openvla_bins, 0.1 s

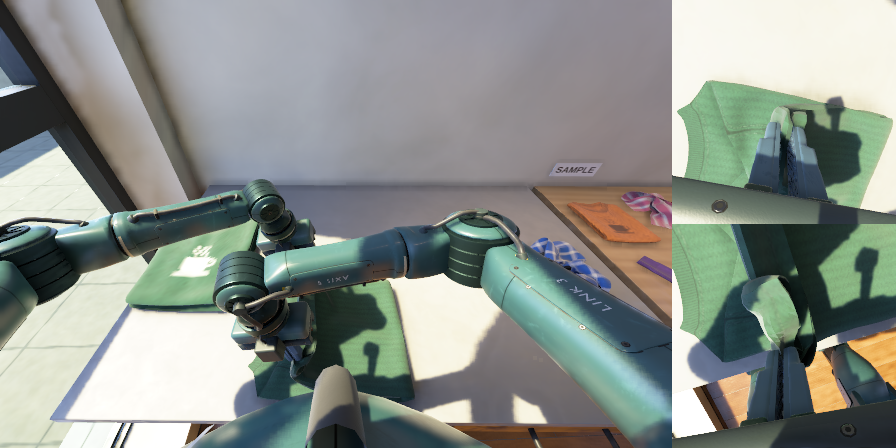R -75 226 452, 19 74 64, 98 -15 -13, 2. L -81 87 607, 22 61 76, 97 -18 -14, 9. Base. Head 0 41. Camera 1403, 0 -75 -66

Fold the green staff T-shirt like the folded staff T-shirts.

123 134 133 128 130 125 1 123 134 133 128 132 124 17 128 128 128 128 128
